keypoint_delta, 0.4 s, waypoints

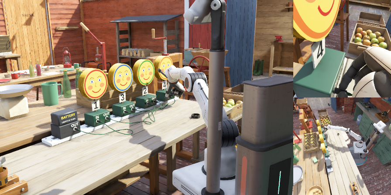R 147 563 2097, -34 89 31, 69 1 73, 0, tips 21 52 154, 26 77 158, 9 64 89, -14 61 80, -31 59 73. Base. Camera 609, -1 26 97, 100 3 0

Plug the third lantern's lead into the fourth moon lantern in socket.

R497500502499499500499499500t507529483i507472480m500500500r500500499l501500500 B500500500
